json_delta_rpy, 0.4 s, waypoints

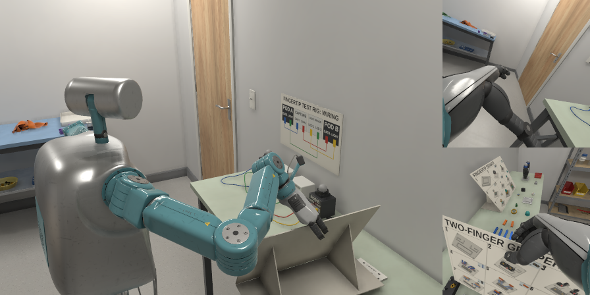R 512 -435 267, 61 7 -79, -23 -94 -26, 30, tips 15 24 124, 21 69 125, 5 70 125. L 317 452 114, 91 0 -42, 0 -100 0, 96, tips 15 36 106, 21 -129 107, 4 -130 108. Base. Camera -172 -1079 849, 48 81 -35, 85 -52 -4

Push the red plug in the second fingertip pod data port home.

{"right": {"position": {"x": 2.3, "y": 10.4, "z": -17.1}, "grip": 0.19, "thumb": {"thumb_x": 0.2, "thumb_y": 11.2, "thumb_z": -2.2}, "index": {"index_x": 0.0, "index_y": -7.4, "index_z": -1.1}, "middle": {"middle_x": 0.0, "middle_y": -4.9, "middle_z": -1.2}}, "left": {"position": {"x": 0.0, "y": 0.0, "z": 0.1}, "thumb": {"thumb_x": -0.1, "thumb_y": -0.5, "thumb_z": 0.4}, "index": {"index_x": -0.3, "index_y": -0.3, "index_z": 0.5}, "middle": {"middle_x": 0.1, "middle_y": -0.2, "middle_z": -0.1}}, "base": {"forward": 0.1, "left": 0.1, "turn_left": 0.0}}
